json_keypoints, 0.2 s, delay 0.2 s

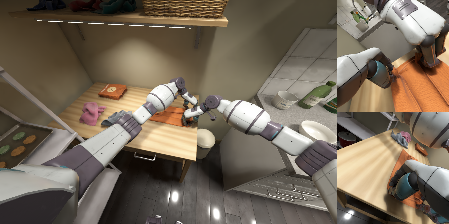R 651 -31 842, -1 1 -100, -1 100 1, 0, tips 23 50 150, 30 70 153, 6 71 153. L 787 -22 842, 0 0 -100, 0 100 0, 0, tips 23 -52 150, 30 -72 154, 6 -69 151. Base. Head 12 48. Camera 150 16 1507, 66 14 -74, 21 -98 0
{"right": {"points": [652.4, -31.4, 961.8, 651.4, -40.5, 841.7, 651.3, -20.5, 841.9], "thumb": [23.2, 50.4, 150.4], "index": [29.6, 70.0, 153.5], "middle": [6.0, 70.7, 153.1]}, "left": {"points": [786.1, -22.0, 962.3, 786.6, -11.7, 842.3, 786.6, -31.7, 842.3], "thumb": [22.7, -52.0, 150.0], "index": [30.1, -72.0, 153.8], "middle": [6.0, -69.1, 151.5]}, "base": [0.0, 0.0, 0.000], "head": [0.209, 0.837]}

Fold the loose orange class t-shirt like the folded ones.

{"right": {"points": [652.3, -30.3, 959.8, 651.2, -39.5, 839.7, 651.1, -19.5, 839.9], "thumb": [24.2, 70.3, 142.5], "index": [29.2, 55.7, 148.0], "middle": [6.0, 63.7, 150.1]}, "left": {"points": [785.9, -21.2, 960.3, 786.4, -10.7, 840.3, 786.4, -30.7, 840.3], "thumb": [24.4, -71.0, 143.1], "index": [29.1, -55.0, 147.8], "middle": [6.0, -65.1, 150.5]}, "base": [-0.1, 0.0, 0.000]}
